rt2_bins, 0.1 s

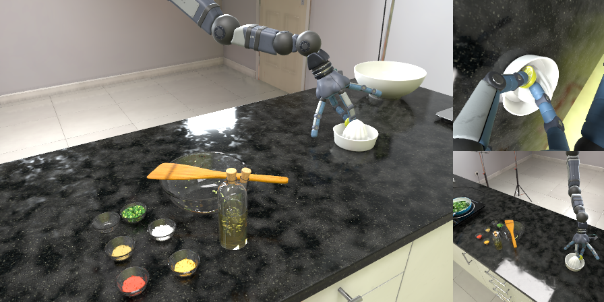R 568 372 59, 47 31 -83, 87 -32 37, 9, tips 0 -12 147, 115 0 128, 0 13 148, -116 0 128. Base. Camera 1276 -421 512, -77 41 -48, 48 87 -3

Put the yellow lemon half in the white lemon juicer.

0 128 128 128 128 128 128 255 128 128 128 128 128 128 128 128 128 128 128 128 128 128 128
